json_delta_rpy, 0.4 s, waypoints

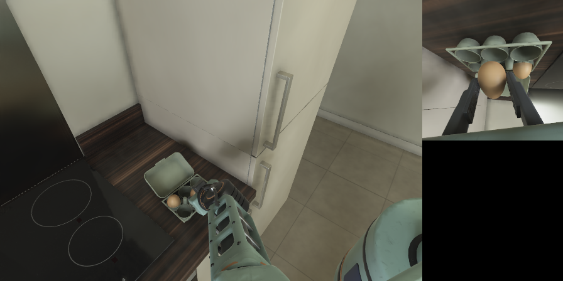R 502 -331 75, 29 -64 -71, 78 59 -22, 40. Camera 496 119 705, -7 -73 -68, -100 9 0

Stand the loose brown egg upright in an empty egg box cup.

{"arm": {"position": {"x": 4.1, "y": -4.1, "z": -10.9}, "rotation": {"roll": 5.0, "pitch": -11.7, "yaw": -2.4}, "grip": 0.49}}
